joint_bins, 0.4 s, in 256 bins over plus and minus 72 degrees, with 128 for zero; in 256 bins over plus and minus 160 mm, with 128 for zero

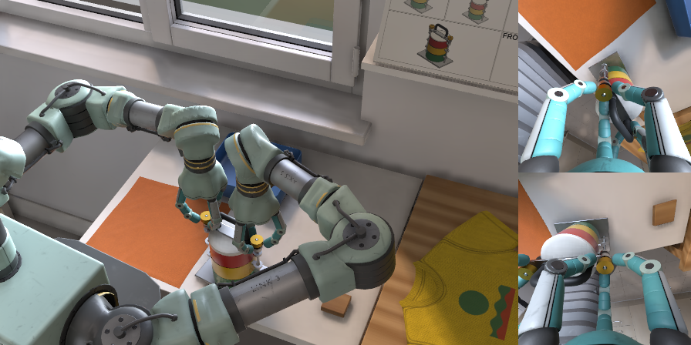R joints 103 45 -95 119 -114 109 -13, 422 -197 158, -1 0 -100, -62 -78 1, 28, tips 0 -22 147, 19 11 147, -19 11 147. L joints 93 2 -81 93 -128 122 47, 429 -78 158, -1 0 -100, 100 -4 -1, 26, tips 0 20 146, 18 -12 146, -18 -11 146. Torso joints 265. Base. Camera -309 -677 1205, 60 38 -70, 50 -86 -4

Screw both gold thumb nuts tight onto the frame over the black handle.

128 128 128 128 128 128 128 35 128 131 127 125 126 128 131 127 128 128 128 128 128 128 128 128 35 128 125 129 126 131 128 131 128 128 128 128 128 128
